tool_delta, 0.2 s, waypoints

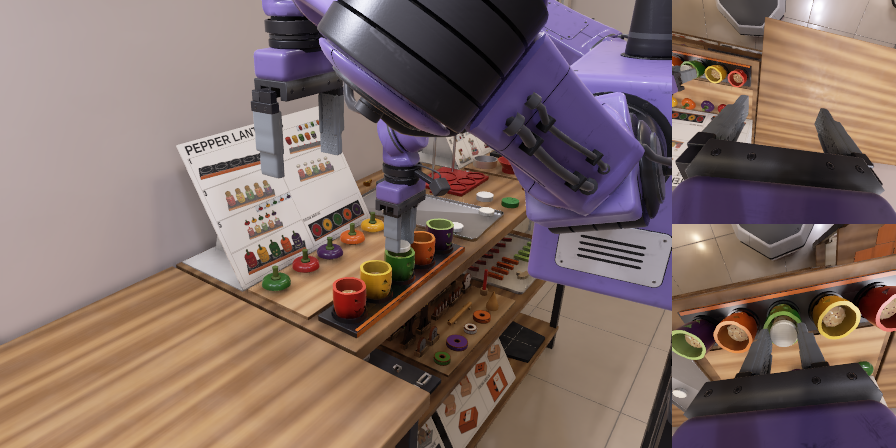R 112 449 898, 0 100 0, -63 0 -78, 37. L -42 188 611, 0 100 0, -62 0 -78, 94. Base. Camera 1341, -1 42 91, 100 2 0

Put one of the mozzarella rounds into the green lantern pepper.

R499499509500500500497 L500500500 B500500500
